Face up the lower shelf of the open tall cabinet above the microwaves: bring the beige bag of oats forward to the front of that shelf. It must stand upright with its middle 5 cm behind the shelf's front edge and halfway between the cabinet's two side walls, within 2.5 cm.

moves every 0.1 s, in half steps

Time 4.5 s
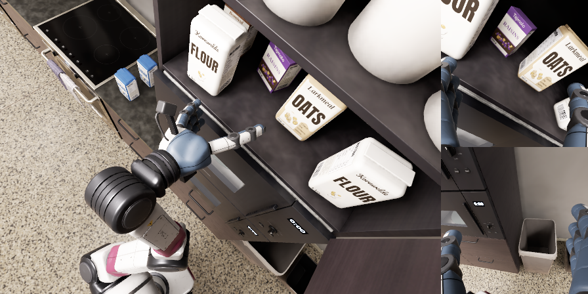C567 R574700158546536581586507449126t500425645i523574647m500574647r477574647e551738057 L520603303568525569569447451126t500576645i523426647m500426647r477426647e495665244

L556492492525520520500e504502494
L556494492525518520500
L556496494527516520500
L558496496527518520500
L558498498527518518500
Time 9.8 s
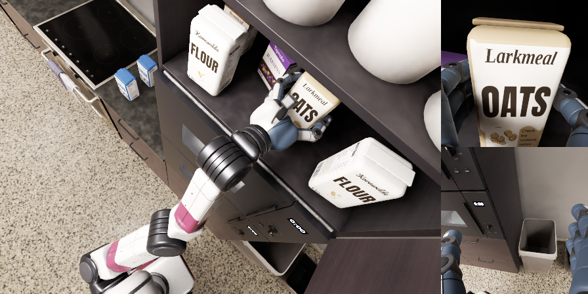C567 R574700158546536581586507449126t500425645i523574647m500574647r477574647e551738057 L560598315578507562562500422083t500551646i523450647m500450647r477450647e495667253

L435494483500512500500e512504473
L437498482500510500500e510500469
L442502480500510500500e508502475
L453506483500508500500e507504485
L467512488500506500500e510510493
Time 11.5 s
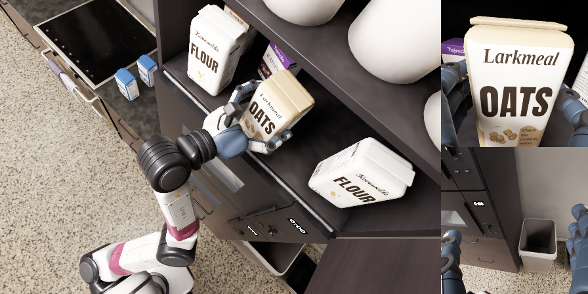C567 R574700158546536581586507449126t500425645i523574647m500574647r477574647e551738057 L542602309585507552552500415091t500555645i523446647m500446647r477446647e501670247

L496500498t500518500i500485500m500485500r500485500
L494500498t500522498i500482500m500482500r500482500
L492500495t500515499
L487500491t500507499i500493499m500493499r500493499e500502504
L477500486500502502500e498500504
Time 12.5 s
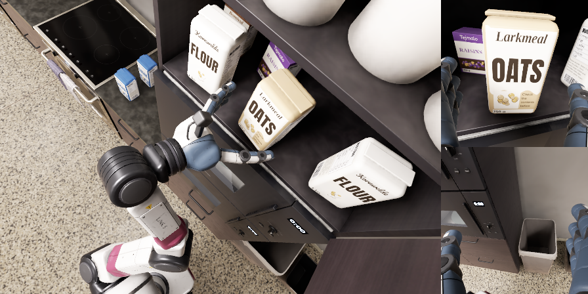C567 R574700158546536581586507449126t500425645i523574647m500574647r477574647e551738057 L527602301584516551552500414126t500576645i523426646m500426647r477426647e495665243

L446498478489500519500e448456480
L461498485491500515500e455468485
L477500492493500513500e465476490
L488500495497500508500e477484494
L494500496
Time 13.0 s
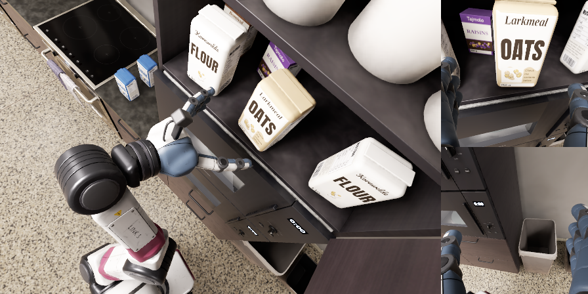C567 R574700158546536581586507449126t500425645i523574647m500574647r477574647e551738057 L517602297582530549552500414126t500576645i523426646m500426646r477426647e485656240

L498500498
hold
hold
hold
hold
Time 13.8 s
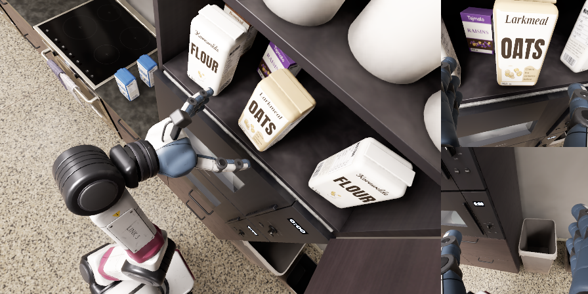C567 R574700158546536581586507449126t500425645i523574647m500574647r477574647e551738057 L517602297581530549552500414126t500576645i523426646m500426646r477426647e485656239

done
